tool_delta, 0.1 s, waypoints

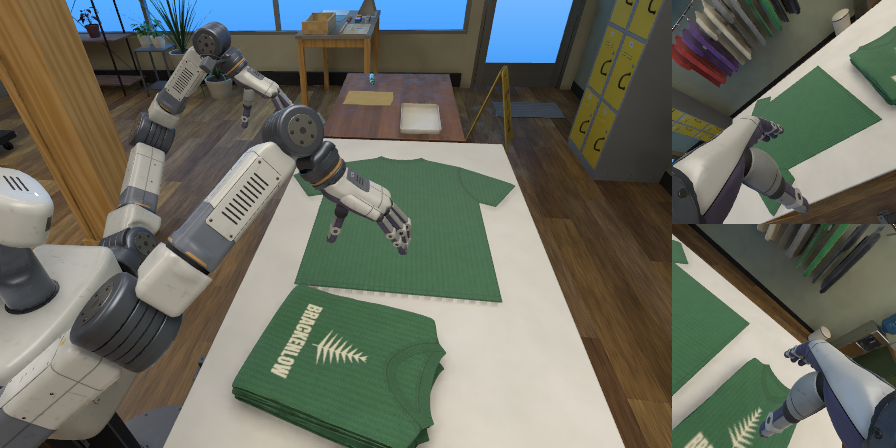R 37 422 519, 0 100 0, 100 0 -9, 96, tips 15 -12 123, 21 106 124, 4 106 125, -13 107 122, -28 104 102. L -189 394 953, 0 100 0, -100 0 9, 96, tips 15 12 123, 21 -106 124, 4 -106 125, -13 -107 122, -28 -104 102. Base. Camera 711, -2 60 80, 100 3 0

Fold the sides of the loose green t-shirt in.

R501500500500500500500 L499501500500500500500 B502527510
